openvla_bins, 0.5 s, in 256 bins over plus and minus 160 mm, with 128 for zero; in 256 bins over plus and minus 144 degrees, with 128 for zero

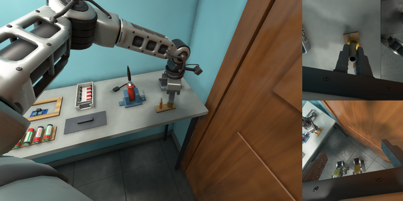R 263 -77 -36, 21 28 94, 90 31 -30, 110. L 84 -9 591, 0 70 72, -12 71 -69, 15. Base. Head 25 46. Camera 475, 0 -70 -72

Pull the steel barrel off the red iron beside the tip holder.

128 128 128 128 128 128 255 128 133 134 128 128 128 0 128 128 128 128 128
